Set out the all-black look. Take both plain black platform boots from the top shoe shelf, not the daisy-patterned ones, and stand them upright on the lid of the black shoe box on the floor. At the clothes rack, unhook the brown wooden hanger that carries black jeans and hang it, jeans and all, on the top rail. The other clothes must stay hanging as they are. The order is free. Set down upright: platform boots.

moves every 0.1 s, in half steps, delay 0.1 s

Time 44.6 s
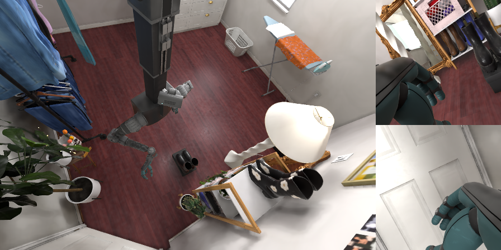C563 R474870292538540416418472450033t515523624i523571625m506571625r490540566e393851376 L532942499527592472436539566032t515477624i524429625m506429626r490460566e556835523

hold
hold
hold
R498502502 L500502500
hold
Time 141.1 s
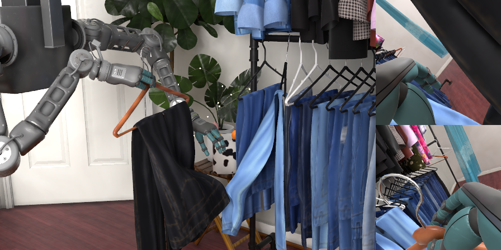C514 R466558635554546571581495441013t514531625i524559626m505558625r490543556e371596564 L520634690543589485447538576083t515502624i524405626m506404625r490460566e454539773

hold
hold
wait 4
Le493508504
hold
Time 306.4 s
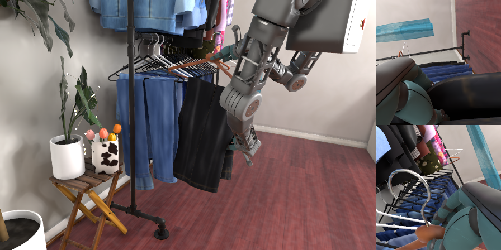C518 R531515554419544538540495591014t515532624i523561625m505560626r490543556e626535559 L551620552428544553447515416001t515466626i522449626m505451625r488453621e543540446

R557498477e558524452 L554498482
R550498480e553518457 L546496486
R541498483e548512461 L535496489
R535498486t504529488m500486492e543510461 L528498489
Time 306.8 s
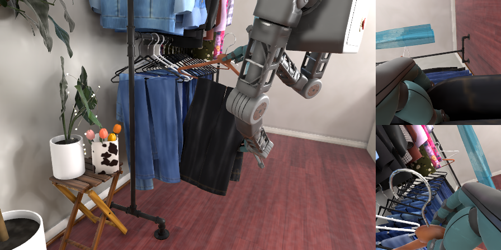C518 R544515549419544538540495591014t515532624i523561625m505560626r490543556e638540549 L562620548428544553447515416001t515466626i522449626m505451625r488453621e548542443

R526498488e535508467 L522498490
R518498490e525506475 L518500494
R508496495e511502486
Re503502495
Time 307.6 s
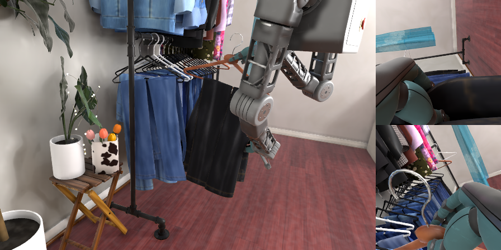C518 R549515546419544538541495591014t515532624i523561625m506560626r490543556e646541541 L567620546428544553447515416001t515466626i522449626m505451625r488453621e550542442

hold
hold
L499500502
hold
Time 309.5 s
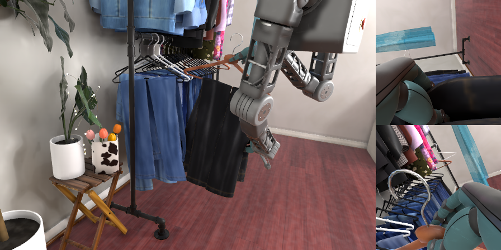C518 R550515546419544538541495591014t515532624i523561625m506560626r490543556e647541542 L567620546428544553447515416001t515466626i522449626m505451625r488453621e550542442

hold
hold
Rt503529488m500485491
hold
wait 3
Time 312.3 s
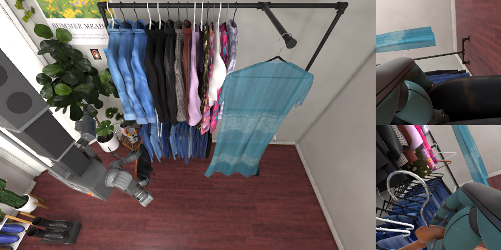C550 R382831453508544589600495493014t514532624i524561625m504560625r490543556e411858361 L388936437525544586403515521001t515466626i522449626m505451625r488453621e285859418

hold
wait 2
R502498506e493502498 L502498503
R503498513e486504498 L503498508
R503496520i497487495m501485492e487506505 L503500513
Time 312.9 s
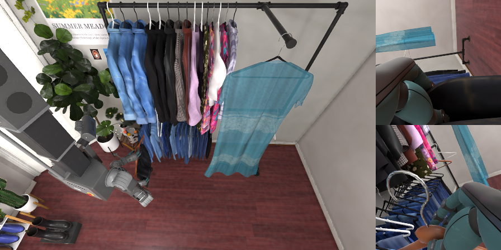C550 R382831454508544589600495493014t514532624i524561625m504560625r490543556e410858361 L388936437525544586403515521001t515466626i522449626m505451625r488453621e285859418

R503496526e488506517 L502500516
R505496529e493504521 L504500518
R505498529497498500500e496502521 L505500516
R504498528e496502521 L504500515
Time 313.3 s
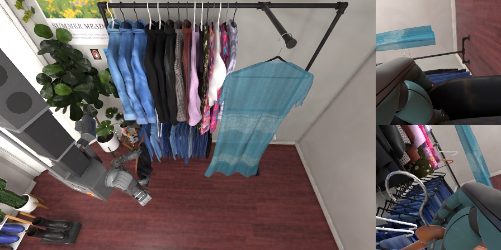C550 R383831459508544589600495493014t514532624i523561625m506560625r490543556e408859363 L389936440525544586403515521001t515466626i522449626m505451625r488453621e285859419

R504496528 L504500515
R503498530 L502500516
R503498530 L504500518
R503496530 L505498516
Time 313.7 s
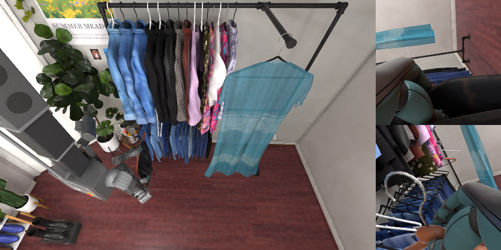C550 R383831465508545589600495494014t514532624i523561625m506560625r490543556e407859368 L389936443525544586403515521001t515466626i522449626m505451625r488453621e286858420

R504496528 L507498515
R505498529497500500500 L504500515e502500496
R505498529 L504500515e499502493
R505496529 L502500516
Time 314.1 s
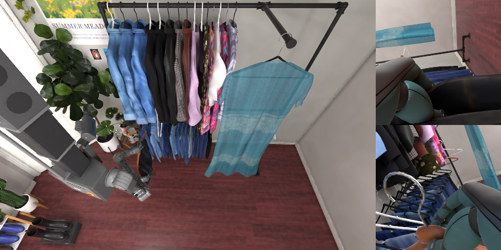C550 R384832472508546589600495494014t514532624i523561625m506560625r490543556e405859372 L390936447525544586403515521001t515466626i522449626m505451625r488453621e286858421

R504496528500498500500 L504500518
R503496530e503496523 L504500518
R503498530 L505500516
R505498529 L505500516
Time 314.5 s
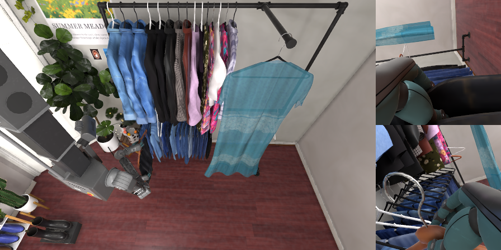C550 R385831477507546588600495495014t514532624i523561625m506560625r490543556e404859377 L391937450525544586403515521001t515466626i522449626m505451625r488453621e287858422

R504498528 L504500518501500502500
R503498530497500500500 L502500516
R503496530 L502500516
R503496523 L504500515
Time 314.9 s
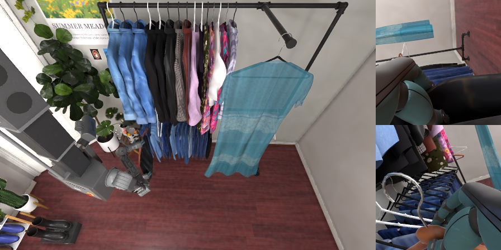C550 R386832485507547588600495495014t514532624i523561625m506560625r490543556e403858381 L391937454525544586403514521001t515466626i522449626m505451625r488453621e288857423

R502496516 L503500510
hold
R501498502
hold
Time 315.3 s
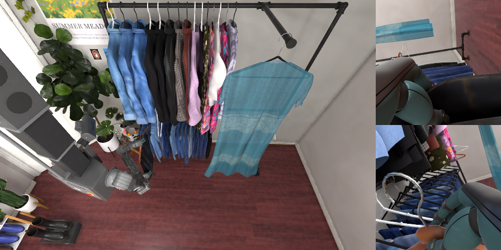C550 R386832488507547588600495495014t514532624i523561625m506560625r490543556e402858384 L392937456525544586403514521001t515466626i522449626m505451625r488453621e289857424

hold
hold
hold
hold
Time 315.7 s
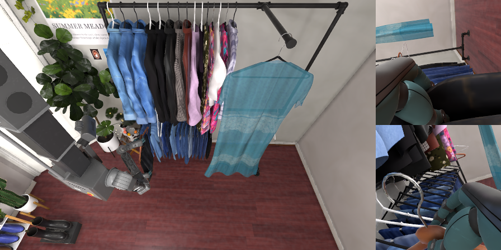C550 R386832488507547588600495495014t514532624i523561625m506560625r490543556e402858384 L392937456525544586403514521001t515466626i522449626m505451625r488453621e289857424

R501496502
hold
L501498502
R500498500
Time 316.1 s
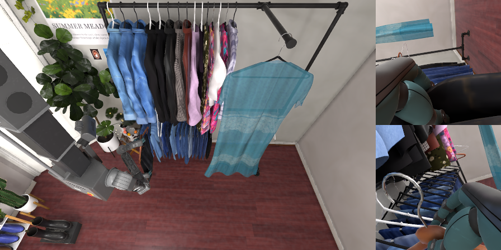C550 R386832489507547588600495495014t514532624i523561625m506560625r490543556e402858384 L392937456525544586403514521001t515466626i522449626m505451625r488453621e289857424

hold
hold
hold
hold
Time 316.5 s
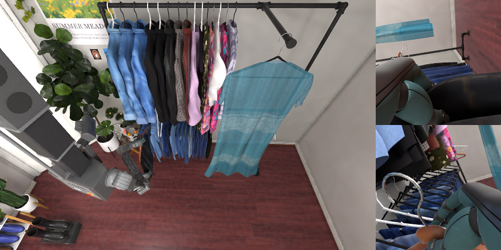C550 R386832489507547588600495495014t514532624i523561625m506560625r490543556e402858384 L392937456525544586403514521001t515466626i522449626m505451625r488453621e289857424

hold
R500498497 L500500497
R498498494 L499498493
R497500490 L499496488
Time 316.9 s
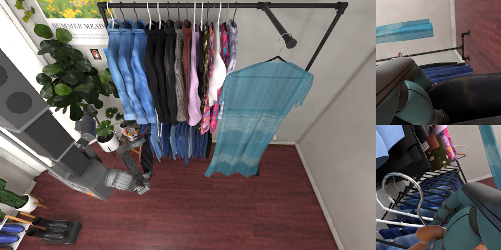C550 R386832488507547588600495495014t514532624i523561625m506560625r490543556e402858384 L392937456525544586403514521001t515466626i522449626m505451625r488453621e289857424

R497500487497498500500e508500494 L497496487
R498500484e509500493 L498496484
R498500484 L498494484
R498502484 L498494484
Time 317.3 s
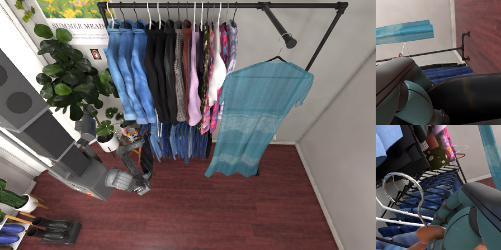C550 R385832486506548587600495496014t514532624i523561625m506560625r490543556e403858382 L391936453525544586403514521001t515466626i522449626m505451625r488453621e287857423

R498502484497500500500 L498496484
R497502487 L499496483
R497502492497500500500 L500496484
R500500503 L499496486500498500500
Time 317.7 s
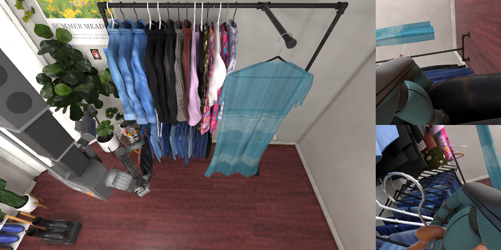C550 R385833483506549587600495496014t514532624i523561625m506560625r490543556e403859380 L391935449525544586403514521001t515466626i522449626m505451625r488453621e285858421

R500498513 L496496488
R500498516498500501500 L498496497
R500498516497500500500 L499498508
R501498517497500500500 L501498514
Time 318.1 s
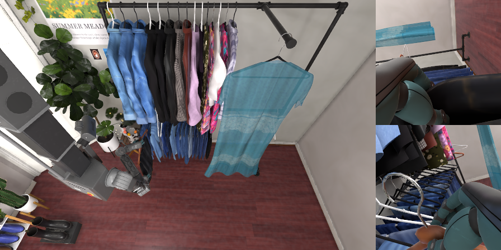C550 R384834484506550586600495496014t514532624i523561625m506560625r490543556e402858381 L390934447524544587403514520001t515466626i522449626m505451625r488453621e284858420

R501498517 L502498516
R500498516 L502498516
R501498514497500500500 L501500517
R501498514 L501500517
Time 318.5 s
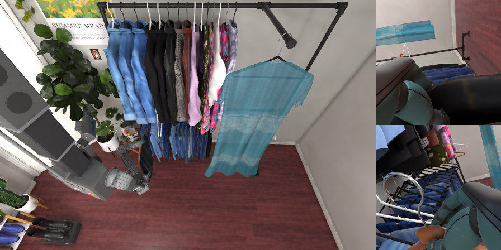C550 R384834487506551586600495496014t514532624i523561625m506560625r490543556e401858384 L390934450524544587403514520001t515466626i522449626m505451625r488453621e284858422

R501500514 L501498517
R500500503e505498506 L501498517
R500498490498500501500 L501500514
R500498484 L501500504
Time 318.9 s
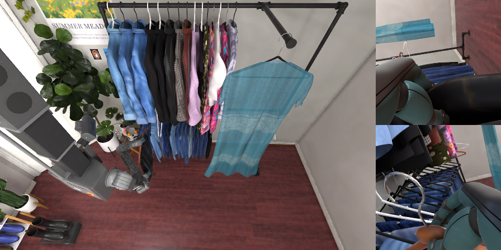C550 R384834490506552585600495496014t515532624i523561625m506560625r490543556e401858386 L390934454524544587403514520001t515466626i522449626m505451625r488453621e285858423

R500498484 L502498493
R499500483499500498500 L500500484
R499500483 L501500482
R500500484 L499500483
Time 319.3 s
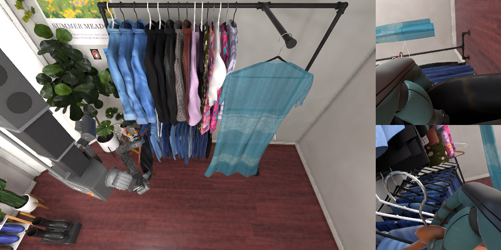C550 R384834487506553585600495496014t515532624i523561625m506560625r490543556e401858384 L390934453524544587403514520001t515466626i522449626m505451625r488453621e285858423

R500498484 L500498484
R500498484497500500500 L500498484
R499498486 L502498483
R501500494 L501500482
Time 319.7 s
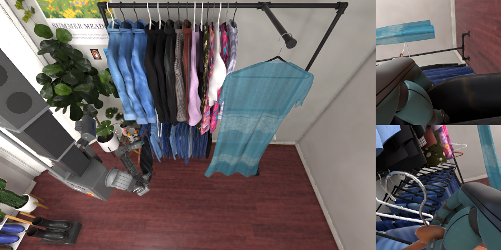C550 R384835483506554584600495496014t515532624i523561625m506560625r490543556e402859382 L390934450524544587403514520001t515466626i522449626m505451625r488453621e284858421

R501500504 L500500484
R501500512 L499500496
R500498516498500501500 L501498507
R501498517 L501500517
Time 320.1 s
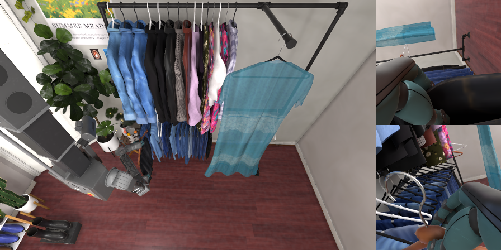C550 R384835484506554584600495496014t515532624i523561625m506560625r490543556e402859382 L390934447524544587403514520001t515466626i522449626m505451625r488453621e284859420

R501498517 L501500517
R502500516 L501500517
R501498514499500498500 L501498517
R501498514e502496516 L501498517
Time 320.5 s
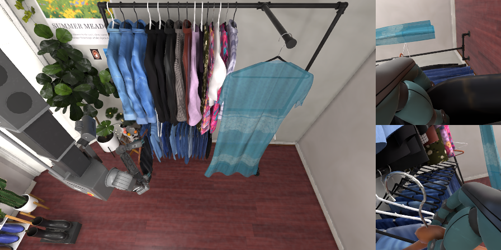C550 R384835487505555584600496496014t515532624i523561625m506560625r490543556e400858384 L390934450524544587403514520001t515466626i522449626m505451625r488453621e284858422

R501498517e502496516 L502500516
R501500517498500501500e498496514 L502500516
R501498514 L501498514
L500500510
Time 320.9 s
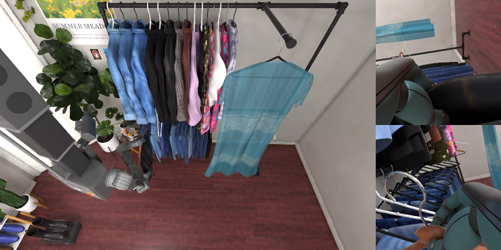C550 R384836491505555583600495496014t515532624i523561625m506560625r490543556e400858387 L390934454524544587403514520001t515466626i522449626m505451625r488453621e285858423

hold
R500498500
hold
hold
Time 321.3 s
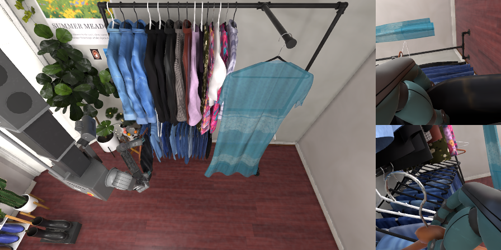C550 R384836492505555583600496496014t515532624i523561625m506560625r490543556e400857388 L390934455524544587403514520001t515466626i522449626m505451625r488453621e285858424

R501498494 L499498506
R500498490499500498500 L501498507
R500500487 L500500500
R500498484 L501500492
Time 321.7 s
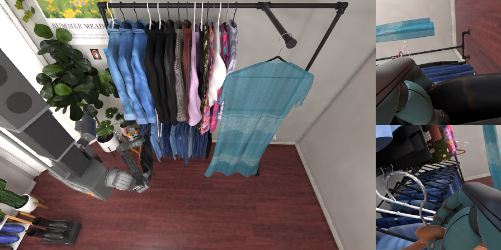C550 R384836491505556583600496496014t515532624i523561625m506560625r490543556e400858387 L390934456524544587403514520001t515466626i522449626m505451625r488453621e285858424

R500498484498500501500 L500500484
R500500484 L501498482
R500500484 L499498483
R499500483 L500500484
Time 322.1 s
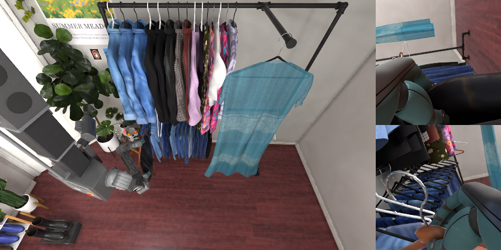C550 R384836488505556583600496497014t515532624i523561625m506560625r490543556e400858385 L390934453524544587403514520001t515466626i522449626m505451625r488453621e285858423

R499498483497500500500 L500500484
R499498486 L502498483
L500498484
R501500502 L500500490
